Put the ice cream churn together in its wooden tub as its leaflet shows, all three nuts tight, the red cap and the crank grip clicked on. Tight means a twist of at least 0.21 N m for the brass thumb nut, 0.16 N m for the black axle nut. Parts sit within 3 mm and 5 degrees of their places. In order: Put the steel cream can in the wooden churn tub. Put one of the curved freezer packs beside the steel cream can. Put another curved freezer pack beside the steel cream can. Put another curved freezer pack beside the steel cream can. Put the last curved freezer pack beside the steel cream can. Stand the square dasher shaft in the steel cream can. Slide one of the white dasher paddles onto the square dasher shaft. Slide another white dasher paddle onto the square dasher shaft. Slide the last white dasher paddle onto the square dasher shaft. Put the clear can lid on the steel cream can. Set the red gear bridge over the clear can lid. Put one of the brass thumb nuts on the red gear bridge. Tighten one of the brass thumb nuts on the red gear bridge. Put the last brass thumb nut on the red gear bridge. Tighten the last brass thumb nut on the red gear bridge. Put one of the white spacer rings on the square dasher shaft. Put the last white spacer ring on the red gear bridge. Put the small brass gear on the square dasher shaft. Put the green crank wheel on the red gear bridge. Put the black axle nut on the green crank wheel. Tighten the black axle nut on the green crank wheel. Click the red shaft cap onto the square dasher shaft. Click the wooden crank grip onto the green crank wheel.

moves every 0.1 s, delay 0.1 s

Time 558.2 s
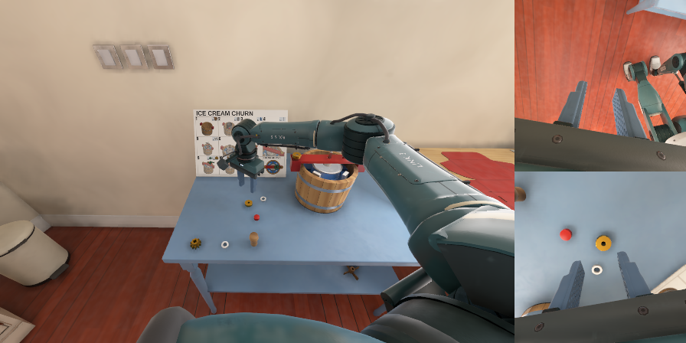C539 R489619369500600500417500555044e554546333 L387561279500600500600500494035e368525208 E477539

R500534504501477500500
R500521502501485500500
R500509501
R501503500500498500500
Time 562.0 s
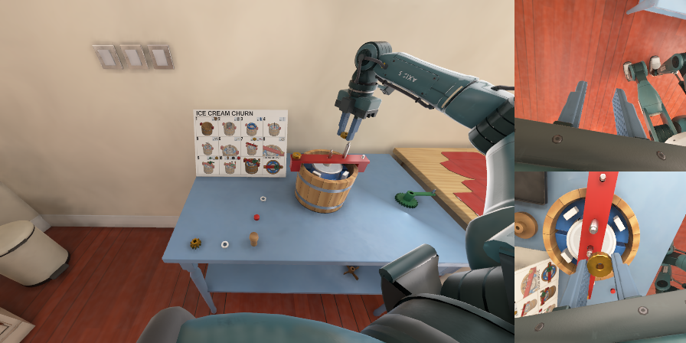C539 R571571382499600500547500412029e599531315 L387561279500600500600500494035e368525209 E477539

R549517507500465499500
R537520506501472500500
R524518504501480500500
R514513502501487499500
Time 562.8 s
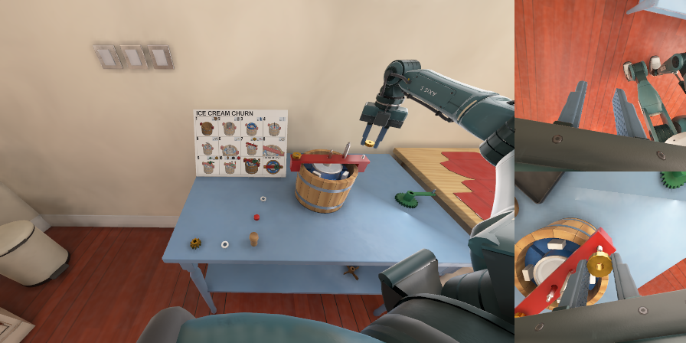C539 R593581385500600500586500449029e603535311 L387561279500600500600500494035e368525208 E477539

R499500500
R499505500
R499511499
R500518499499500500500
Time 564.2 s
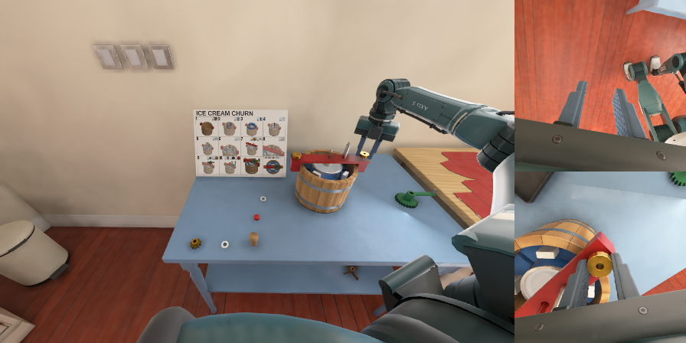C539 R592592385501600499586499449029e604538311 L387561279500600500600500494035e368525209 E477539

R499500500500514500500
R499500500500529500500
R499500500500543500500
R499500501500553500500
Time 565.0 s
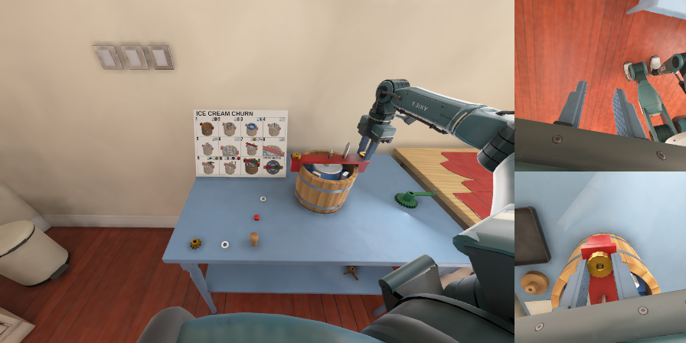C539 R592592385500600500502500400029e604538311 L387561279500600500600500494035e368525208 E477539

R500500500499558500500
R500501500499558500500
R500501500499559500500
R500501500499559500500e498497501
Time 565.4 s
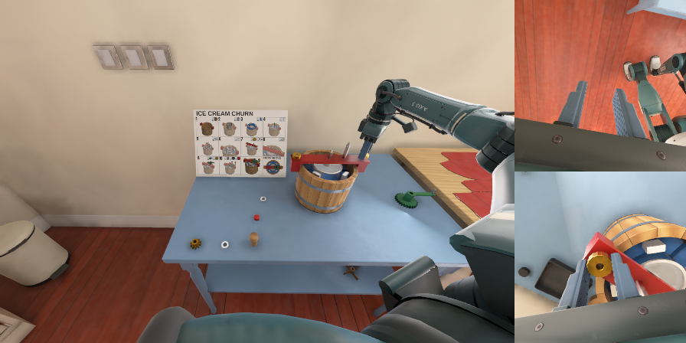C539 R592592385501600500426501433029e604539311 L387561279500600500600500494035e368525208 E477539

R500501500499558500500
R500501500500558500500
R500501499500559500500
R500501499500559500500
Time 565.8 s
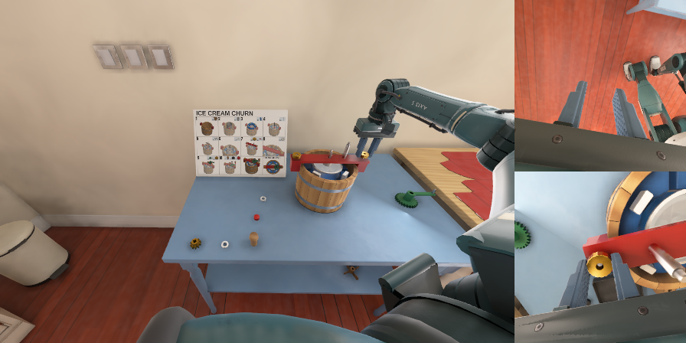C539 R592592386501600500401501513029e604538311 L387561279500600500600500494035e368525209 E477539

R500501499499558500500
R500501499499558500500
R500501499500559500500
R499501499500559500500e500497500
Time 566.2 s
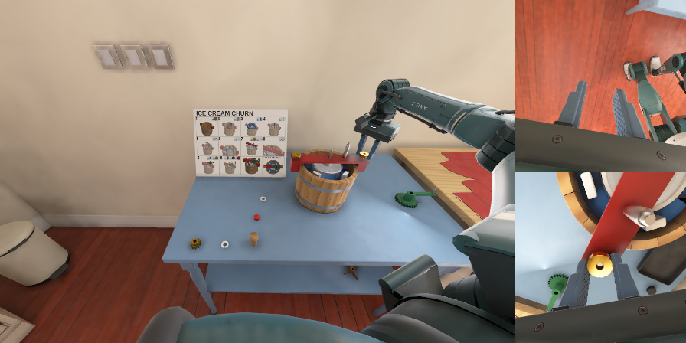C539 R593592385502600500445501584029e604538311 L387561279500600500600500494035e368525209 E477539

R499501499499558500500
R499501499499558500500
R499501499500558500500
R499501499500557500500
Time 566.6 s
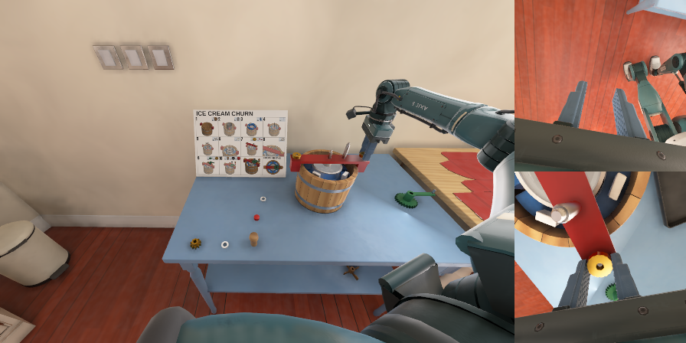C539 R593592385502600500528500596029e604538311 L387561279500600500600500494035e368525209 E477539

R499501499499549500500
R499501500499538500500
R499501500500522500500
hold
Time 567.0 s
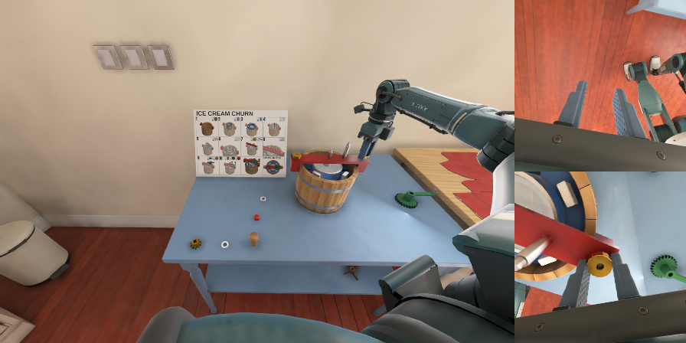C539 R593593385502600499584499555029e604538311 L387561279500600500600500494035e368525209 E477539

hold
hold
R499501500500500500515
R499501500500500500508
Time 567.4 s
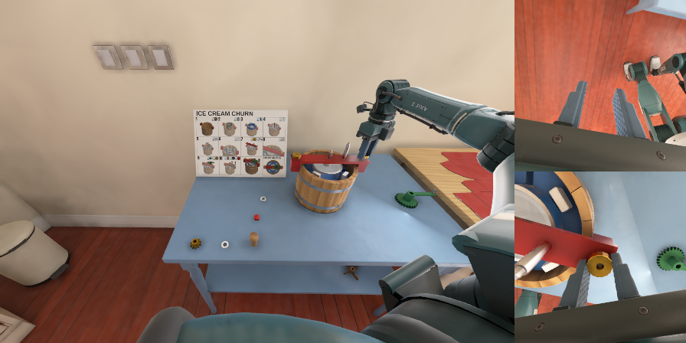C539 R592593385501600499588499548029e604538311 L387561279500600500600500494035e368525209 E477539

R500501500
hold
R501500500500492500500
R501500500500478500500
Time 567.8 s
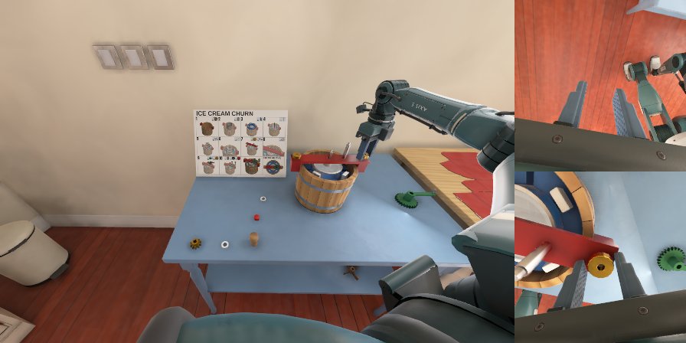C539 R592593385502600499587499549037e604538311 L387561279500600500600500494035e368525208 E477539

R500500500500463500500
R500500501500451500500
R501500501500444500500e499497500
R501500501500441500500
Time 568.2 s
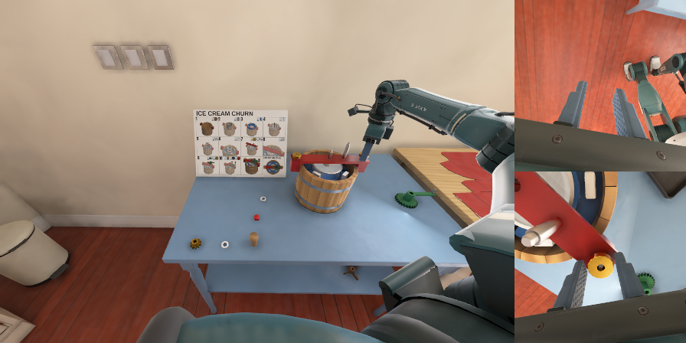C539 R592593385502600500545500589037e604539311 L387561279500600500600500494035e368525208 E477539

R500500501500441501500
R499500501500441500500
R500500501500441500500
R500500501500441500500
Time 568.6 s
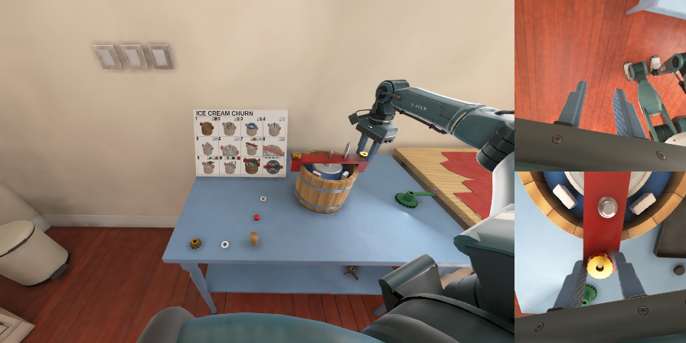C539 R592593385502600500461501592037e604538311 L387561279500600500600500494035e368525208 E477539

R500500500500441500500
R499500500500441500500
R499500500500441500500e500498499
R499500500500441500500
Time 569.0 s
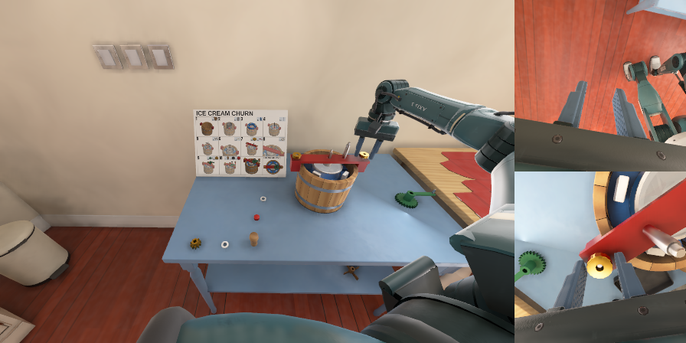C539 R592593385502600500404502529037e604539311 L387561279500600500600500494035e368525209 E477539

R499500500500441501500
R500500500500441501500
R500500500500441500500
R500500500500441500500
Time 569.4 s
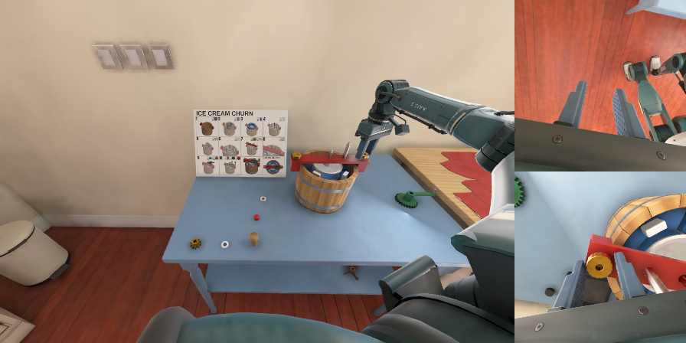C539 R592593385501600500416501446037e604538311 L387561279500600500600500494035e368525208 E477539

R499500500500441500500e499496500
R499500499500441500500
R499500499500442501500
R501500499500442500500
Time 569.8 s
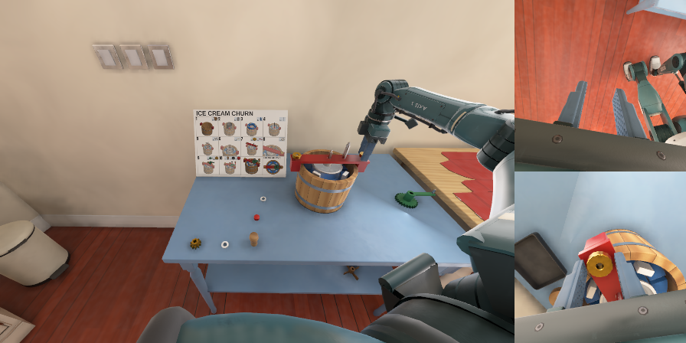C539 R592593385501600500487500401037e604538311 L387561279500600500600500494035e368525208 E477539

R501500499500441500500
R500500499500441500500
R500500500500441500500
R501500500500441500500
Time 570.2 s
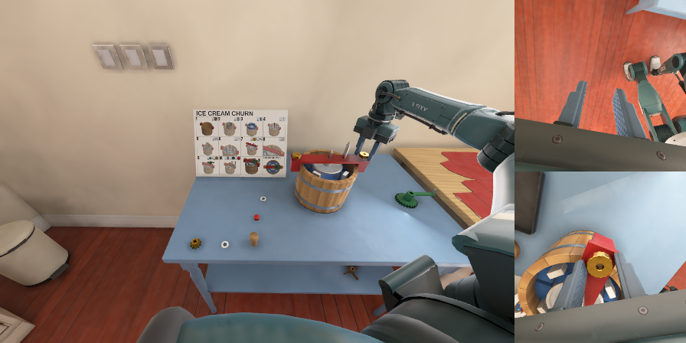C539 R592593385501600500567499425037e604538311 L387561279500600500600500494035e368525208 E477539

R501500500499446500500
R500500499499455500500
R500500500500470500482
R500500500500486500500
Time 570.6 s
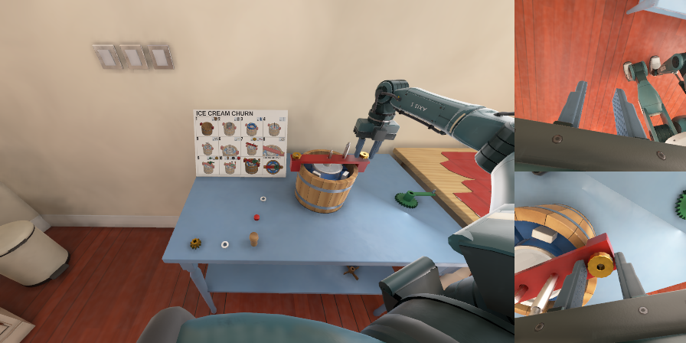C539 R592593385501600499599499489036e604539311 L387561279500600500600500494035e368525208 E477539

R500500500
hold
R499500500500508500500
R499500500500522500500e499497501
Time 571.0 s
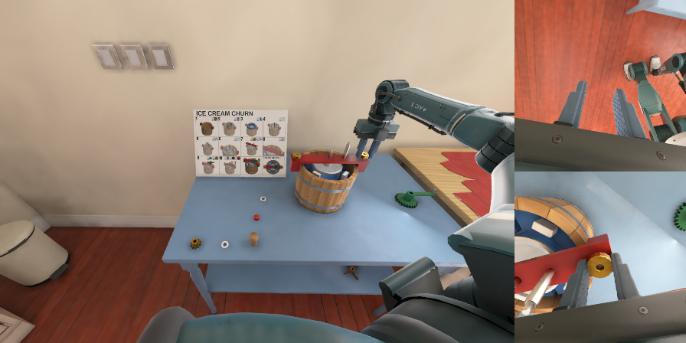C539 R592593385501600499600498494029e604539311 L387561279500600500600500494035e368525208 E477539

R499500500500537500500
R499500500500550500500
R499500500500556500500
R499500500500558500500
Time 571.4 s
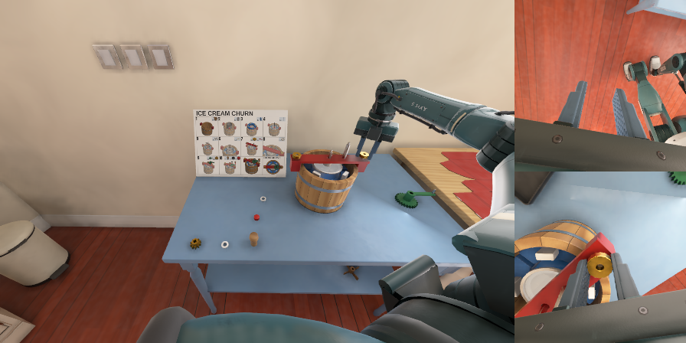C539 R592593385501600499579499439028e604538311 L387561279500600500600500494035e368525208 E477539

R499500501500559500500
R499500501500559500500
R499500501500559500500e499496500
R499500501500559499500
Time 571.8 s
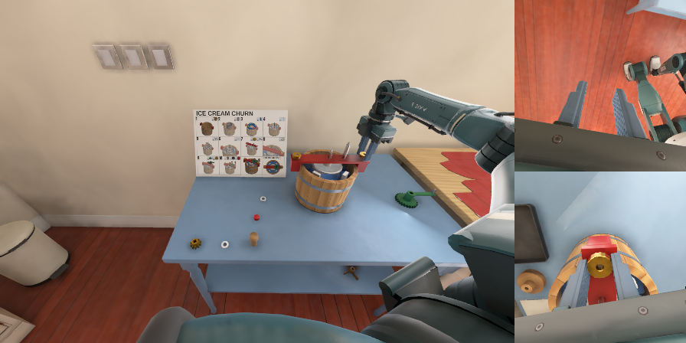C539 R592593385501600500506500400028e604539311 L387561279500600500600500494035e368525209 E477539

R500500501500559499500
R500500501500559500500
R500500500500559500500
R500500500500559500500
